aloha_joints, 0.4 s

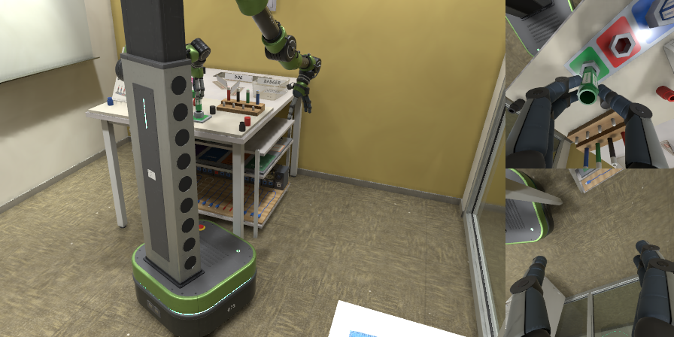R joints -11 42 34 8 -115 12, 601 -101 814, 0 0 -100, 100 0 0, 126, tips 0 -75 146, 12 74 147, -12 74 147. L joints -1 -30 134 -35 -87 -117, 293 278 884, -1 -3 -100, 41 91 -3, 18, tips 0 17 145, 12 -19 147, -12 -17 146. Torso joints 668. Base. Camera -912 -1176 1437, 66 60 -45, 68 -74 2
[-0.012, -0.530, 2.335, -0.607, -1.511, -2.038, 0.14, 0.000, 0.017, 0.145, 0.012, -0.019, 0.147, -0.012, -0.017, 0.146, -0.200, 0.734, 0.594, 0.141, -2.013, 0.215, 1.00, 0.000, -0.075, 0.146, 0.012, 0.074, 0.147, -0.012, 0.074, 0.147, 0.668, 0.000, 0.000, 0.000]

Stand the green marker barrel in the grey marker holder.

[-0.042, -0.505, 2.296, -0.636, -1.543, -2.023, 0.03, 0.000, 0.008, 0.141, 0.012, -0.009, 0.144, -0.012, -0.009, 0.143, -0.200, 0.733, 0.596, 0.141, -2.014, 0.215, 1.00, 0.000, -0.075, 0.146, 0.012, 0.074, 0.147, -0.012, 0.074, 0.147, 0.668, 0.000, 0.000, 0.000]
